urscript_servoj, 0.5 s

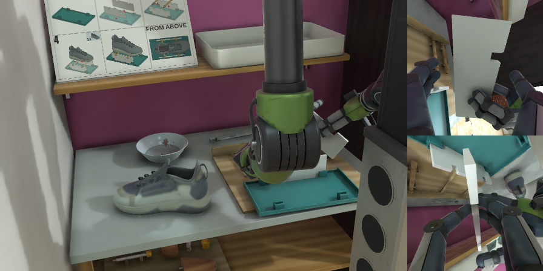R joints -32 -33 120 -33 -45 -66, 372 -41 945, 44 62 -65, -69 69 20, 2, tips 0 -12 145, 12 7 147, -12 8 146. L joints -8 -18 82 126 -80 19, 407 -5 963, 65 -75 -15, -31 -43 85, 116, tips 0 67 145, 12 -66 147, -12 -65 146. Torso joints 750. Base. Camera -628 509 1458, 89 -19 -42, -23 -97 -5
servoj([-0.5550, -0.5677, 2.0990, -0.5728, -0.7913, -1.1494]) # right
rq_move(251) # right
set_thumb([0.000, -0.012, 0.145]) # right
set_index([0.012, 0.007, 0.147]) # right
set_middle([-0.012, 0.008, 0.146]) # right
servoj([-0.1370, -0.3222, 1.4239, 2.1910, -1.3966, 0.3345]) # left
rq_move(21) # left
set_thumb([0.000, 0.067, 0.145]) # left
set_index([0.012, -0.066, 0.147]) # left
set_middle([-0.012, -0.065, 0.146]) # left
set_torso([0.750])
set_base([0.000, 0.000, 0.0000])

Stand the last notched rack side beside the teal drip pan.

servoj([-0.5549, -0.5683, 2.0996, -0.5732, -0.7904, -1.1487]) # right
rq_move(255) # right
set_thumb([0.000, 0.010, 0.134]) # right
set_index([0.012, -0.013, 0.137]) # right
set_middle([-0.012, -0.009, 0.138]) # right
servoj([-0.1135, -0.3387, 1.4406, 2.1771, -1.4128, 0.3474]) # left
rq_move(20) # left
set_thumb([0.000, 0.068, 0.145]) # left
set_middle([-0.012, -0.066, 0.147]) # left
set_base([0.000, 0.000, -0.0001])
